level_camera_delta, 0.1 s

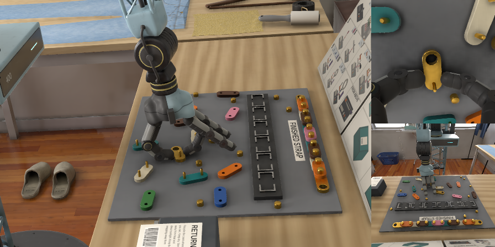R -79 737 1237, 9 100 1, 99 -9 14, 21, tips 0 -23 159, 30 123 158, 0 21 161, -30 123 158. Camera 1512, -4 47 88, 100 9 0

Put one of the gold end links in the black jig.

R500501500500500500485t500501498i500497502m500495497r500497502
